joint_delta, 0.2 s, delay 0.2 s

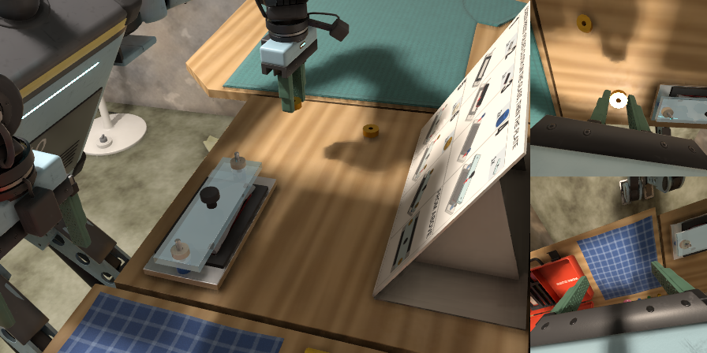R joints 135 63 -73 133 113 -106 74, 359 -261 192, 0 0 -100, 0 100 0, 110. L joints 126 65 -83 128 -83 97 59, 410 281 107, 0 0 -100, -9 -100 0, 29. Torso joints 307. Camera 799 -549 635, -39 70 -60, 90 42 -9

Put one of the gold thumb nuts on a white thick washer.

R500500500500500500500500 L523456479529514486741495
